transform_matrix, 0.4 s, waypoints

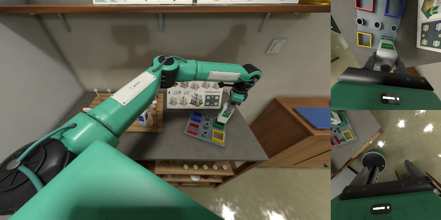R 452 -367 1293, 0 0 -100, 0 -100 0, 110. L 693 -60 1040, 0 1 -100, 100 10 0, 53. Base. Head 29 46. Camera 126 37 1488, 61 34 -72, 49 -87 0
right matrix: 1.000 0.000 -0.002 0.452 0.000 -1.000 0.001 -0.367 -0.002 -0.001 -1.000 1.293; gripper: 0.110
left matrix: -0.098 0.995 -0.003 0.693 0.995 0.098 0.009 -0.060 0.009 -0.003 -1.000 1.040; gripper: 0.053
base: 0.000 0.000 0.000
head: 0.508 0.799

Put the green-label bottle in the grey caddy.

right matrix: 1.000 0.000 -0.001 0.452 0.000 -1.000 0.001 -0.367 -0.001 -0.001 -1.000 1.293
left matrix: -0.098 0.995 -0.003 0.693 0.995 0.098 0.008 -0.061 0.009 -0.002 -1.000 1.033; gripper: 0.043
base: 0.000 0.000 -0.001
